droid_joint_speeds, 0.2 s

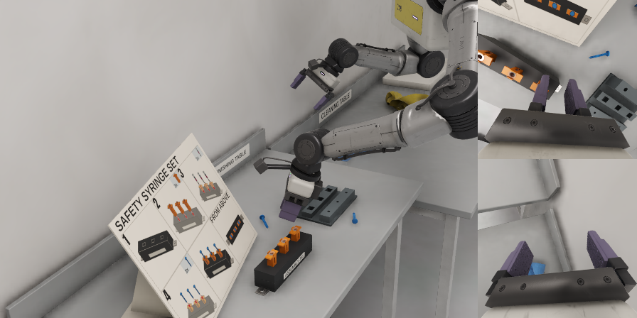R joints -28 17 -9 140 -3 -69 148, 314 -238 151, 67 0 -74, 58 -62 52, 94. L joints 42 64 -74 101 -128 49 32, 479 376 102, 34 -8 -94, -24 -97 0, 29. Torso joints 560. Base. Camera 682 1614 837, -7 -90 -43, -99 10 -5

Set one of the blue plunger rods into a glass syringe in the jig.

[-0.01, 0.00, 0.00, -0.01, 0.00, 0.02, 0.00, 0.00, -0.08, -0.37, 0.09, 0.07, -0.83, 0.61, 1.89, 0.69, 0.006, 0.000, 0.000, 0.00]
